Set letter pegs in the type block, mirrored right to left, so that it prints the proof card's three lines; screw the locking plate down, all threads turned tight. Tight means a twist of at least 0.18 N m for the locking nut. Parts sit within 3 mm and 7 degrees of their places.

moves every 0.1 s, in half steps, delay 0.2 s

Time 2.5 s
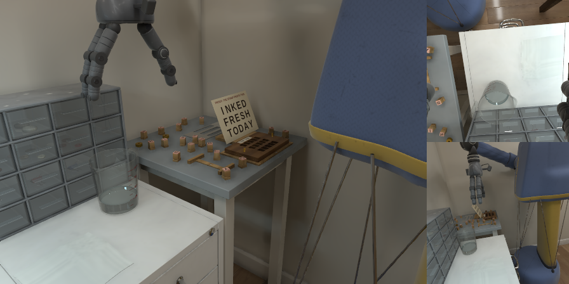C521 R458531409500600500427500432153t500408677i515590678m485590678e513430500

E596482
E559489
hold
hold
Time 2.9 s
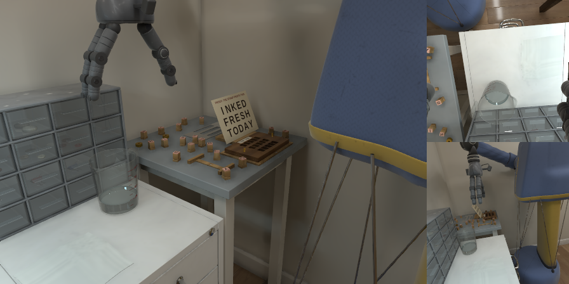C521 R458531409500600500427500432153t500408677i515590678m485590678e513430500

hold
hold
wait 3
B499503504
B498508511
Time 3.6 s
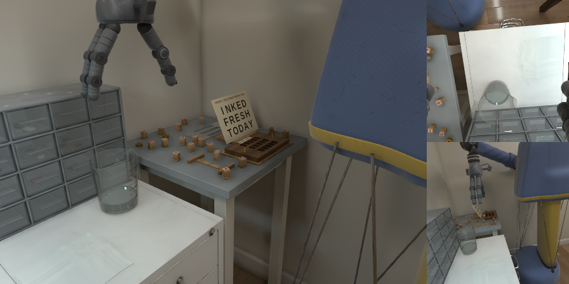C521 R458531409500600500427500432153t500408677i515590678m485590678e513430500

B496515519
B493521527
B491528536
B490534544
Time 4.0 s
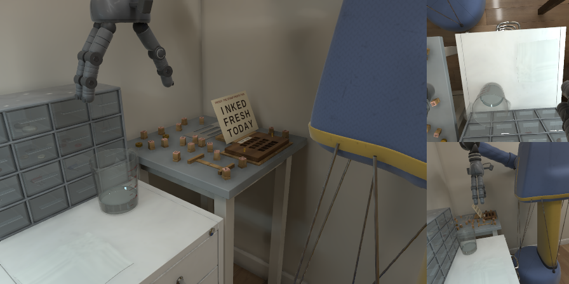C521 R456531402500600500429499430153t500408677i515590678m485590678e508430495

B488539551
B485543558
B483549565
B482553569
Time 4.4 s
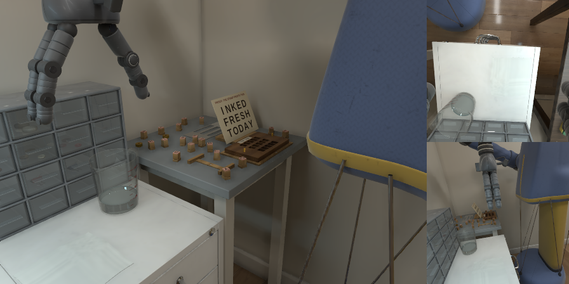C521 R449531365500600500440500420153t500408677i515590678m485590678e485430459

B481557574
B480558577
B478561581
B478563583
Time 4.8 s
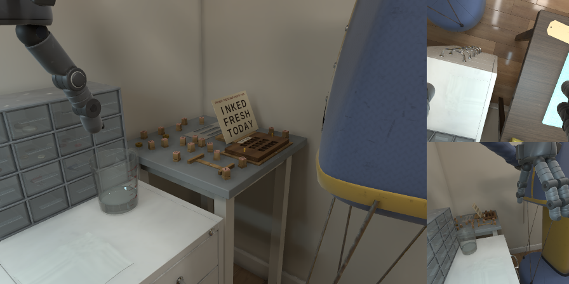C521 R449531318500600500455500411153t500408677i515590678m485590678e469430423

B478563584
B477563584
B477564584
B478563582
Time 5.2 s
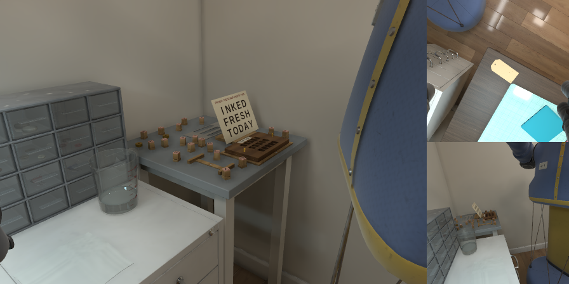C521 R462531257500600500478500402153t500408677i515590678m485590678e455430364

B479560579
B480558577
B481554572
B482551567
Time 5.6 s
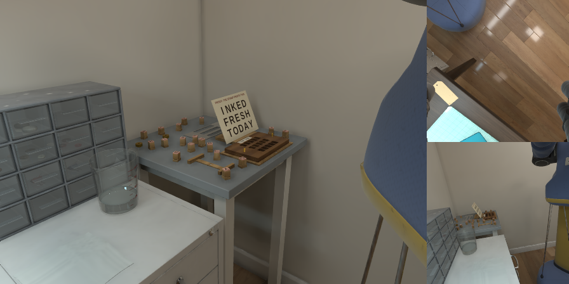C521 R489531201500600500503500400153t500408677i515590678m485590678e457430303

B484546561
B486541554
B488537548
B491531540
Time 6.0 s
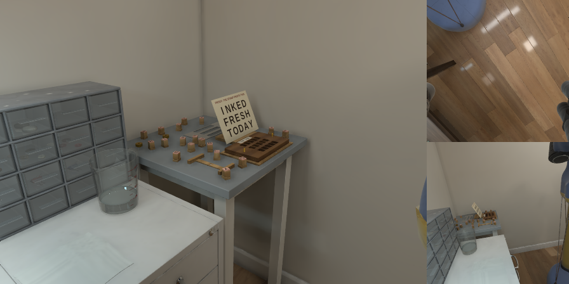C521 R521531161500600500523500403153t500408677i515590678m485590678e469430255

B493525532
B494518524
B496511515
B498505507
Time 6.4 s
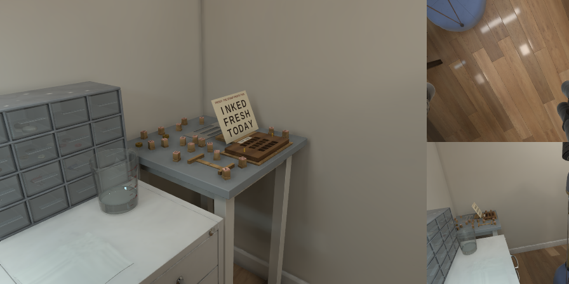C521 R546531139500600500535500406153t500408677i515590678m485590678e483430224

hold
hold
hold
hold
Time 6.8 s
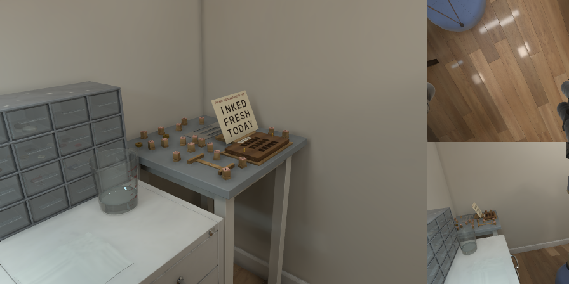C521 R550531136500600500537500407153t500408677i515590678m485590678e484430221

hold
hold
hold
E496500
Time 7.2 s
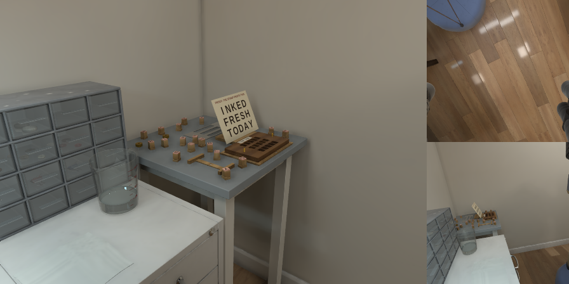C521 R550531136500600500537500407153t500408677i515590678m485590678e484430221

E480500
E455501
E426502
E397503
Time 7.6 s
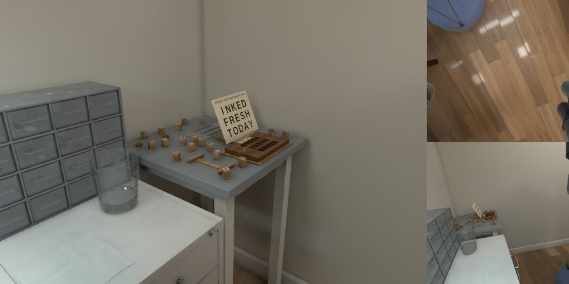C521 R550531136500600500537500407153t500408677i515590678m485590678e484430221

E371504
E351504
E337505
E331505
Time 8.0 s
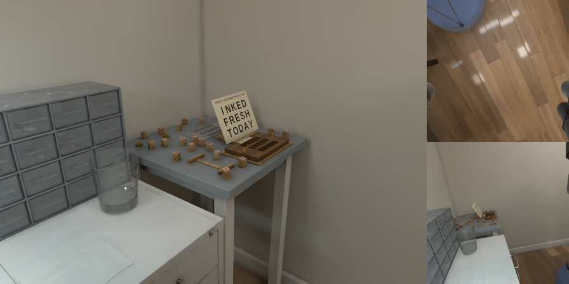C521 R550531136500600500537500407153t500408677i515590678m485590678e484430221

E331505
E339504
E353504
E373504
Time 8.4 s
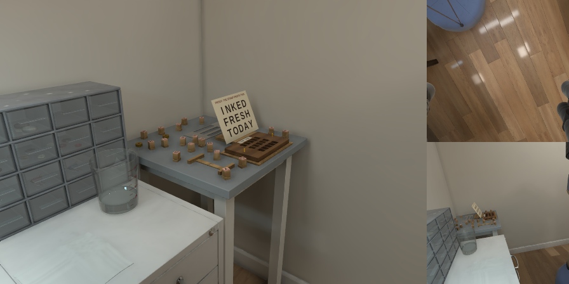C521 R550531136500600500537500407153t500408677i515590678m485590678e484430221

E400503
E430502
hold
hold
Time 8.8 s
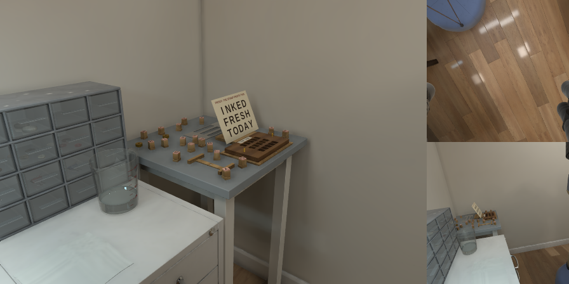C521 R550531136500600500537500407153t500408677i515590678m485590678e484430221

hold
hold
hold
hold
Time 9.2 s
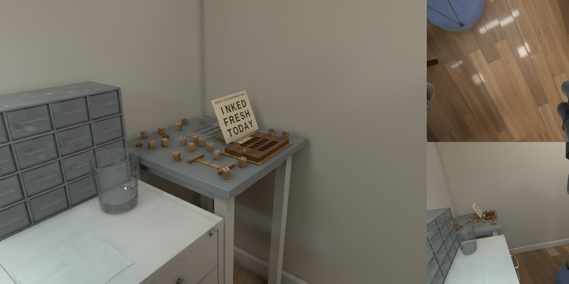C521 R550531136500600500537500407153t500408677i515590678m485590678e484430221

hold
R480492535492498496500e460472553
R459486565483498489500e426444609
R446478586481498486500e406456634
R448480587481498486500e399496634
R450482581482496483500e396528633
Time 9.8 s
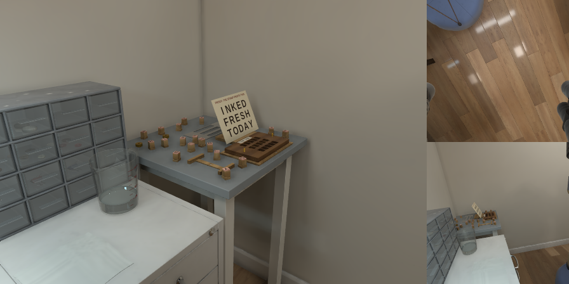C521 R544530144504600492538492408153t500408677i515590678m485590678e473422239

R451484578483496485500e401538637
R452484577483498485500
R454486579482500488500e414562643
R455486577482500488500e422578643
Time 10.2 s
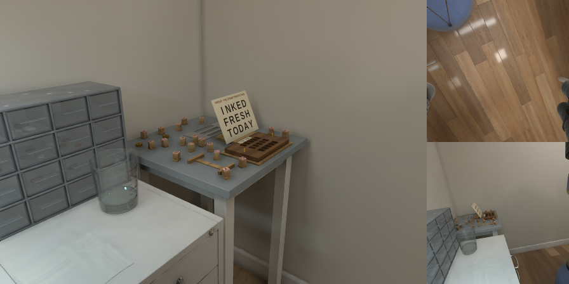C521 R535526159513597480539477411153t500408677i515590678m485590678e457426260

R454486579484500487500e428604641
R454486576484500487500e442602644
R453488574485502488500e459578649
R456488575483502489500e475562658
